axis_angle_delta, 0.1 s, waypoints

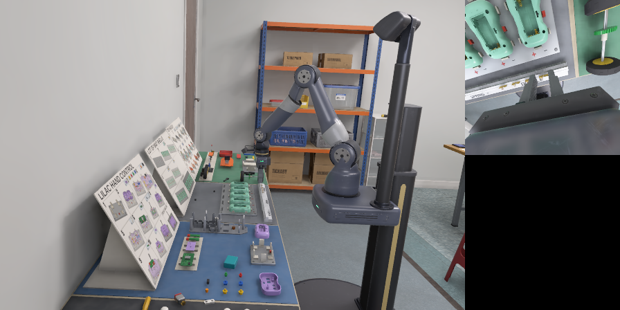R 400 -184 43, 0 1 -100, 0 -100 -1, 25. Base. Camera 542 1524 582, 0 -97 -24, -100 -1 4

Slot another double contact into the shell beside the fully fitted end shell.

position: -0.4 0.1 -0.2; rotation: -0.65 -0.76 0.01 0.5
base: 0.0 0.1 0.0
